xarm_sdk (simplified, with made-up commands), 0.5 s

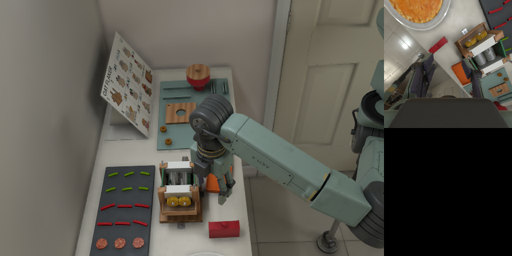R 681 61 936, 1 0 -100, 69 -73 1, 63. Camera 781 599 1728, -8 -68 -73, -98 17 -5
arm.set_servo_cartesian([680.7, 60.8, 935.8, 179.7, -0.2, 43.3])
arm.set_gripper_position(446)

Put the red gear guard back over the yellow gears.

arm.set_servo_cartesian([658.9, 102.3, 837.9, 180.1, 0.0, 79.3])
arm.set_gripper_position(676)
